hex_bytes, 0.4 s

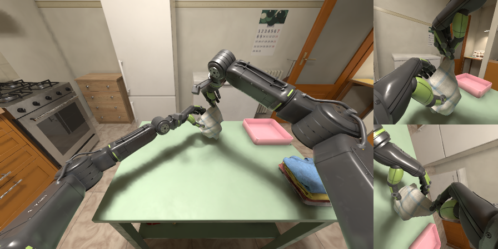R 126 264 524, 41 90 14, -47 8 88, 0, tips 11 56 119, 21 42 123, 3 61 125, -13 48 122, -27 50 109. L 84 341 522, 85 51 13, -18 52 -84, 60, tips 15 -9 124, 21 -84 125, 4 -84 125, -12 -85 122, -28 -87 109. Base. Camera 1309, 0 58 81, 100 0 0

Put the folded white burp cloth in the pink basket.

7FB801803800800800FFF8008008008008008008008008008008008008008008008077FF7278008008005E6800800800800800800800800800800800800800800800800800800
